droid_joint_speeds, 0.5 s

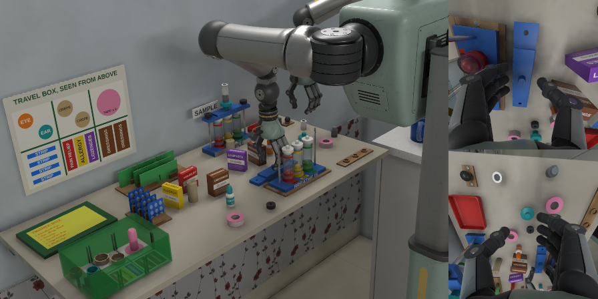R joints 105 35 -125 93 -63 10 -40, 566 -239 1039, 0 1 -100, -99 -13 0, 47, tips 0 -33 145, 23 31 146, 0 32 147, -23 31 147. L joints 92 9 -120 92 -60 2 -4, 476 24 954, -4 0 -100, 100 5 -4, 49, tips 0 34 145, 23 -32 147, 0 -33 146, -23 -32 146. Torso joints 896. Base. Camera -643 1193 1759, 68 -59 -42, -68 -73 -6

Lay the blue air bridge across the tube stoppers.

[0.00, 0.00, 0.00, 0.00, 0.00, 0.00, 0.00, 0.63, 0.000, 0.000, 0.000, 0.000, 0.000, 0.000, 0.000, 0.000, 0.000, 0.000, 0.000, 0.000, -0.10, -0.03, -0.05, -0.10, 0.06, -0.05, -0.05, 0.61, 0.000, 0.000, 0.000, 0.000, 0.000, 0.000, 0.000, 0.000, 0.000, 0.000, 0.000, 0.000, 0.000, 0.000, 0.000, 0.000]
